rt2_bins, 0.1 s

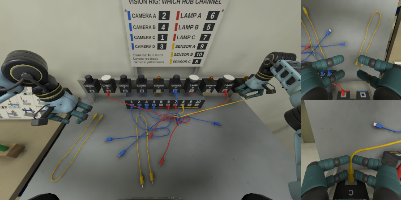R 548 -549 160, 0 -1 -100, 0 100 -1, 0, tips 19 -8 108, 19 8 108, -19 11 108, -19 -12 108. L 345 287 237, -1 0 -100, 0 100 0, 25, tips 19 21 109, 19 -21 109, -19 -21 109, -19 21 109. Base. Head 0 47. Camera 130 0 578, 69 0 -73, 0 -100 0

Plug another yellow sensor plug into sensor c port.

0 122 131 136 128 128 131 219 128 121 130 128 136 130 128 134 130 128 121 130 129 128 128 128 128 128 196 128 128 128 128 128 128 128 128 128 128 128 128 128 128 128 128 128
